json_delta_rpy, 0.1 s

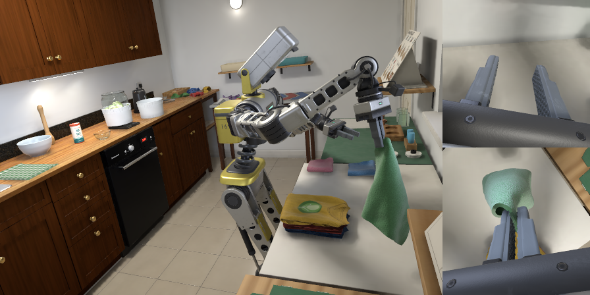R 528 -420 1167, 19 -18 -97, -46 -89 8, 5. L 443 108 1018, 86 -45 -25, -46 -89 0, 40. Base. Camera 491 -1386 1501, -40 86 -31, 92 37 -14

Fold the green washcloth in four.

{"right": {"position": {"x": 0.1, "y": 12.4, "z": 6.3}, "rotation": {"roll": -0.3, "pitch": 0.0, "yaw": -0.7}, "grip": 0.06}, "left": {"position": {"x": -1.7, "y": -4.3, "z": -0.1}, "rotation": {"roll": -0.3, "pitch": -0.2, "yaw": 0.3}}}
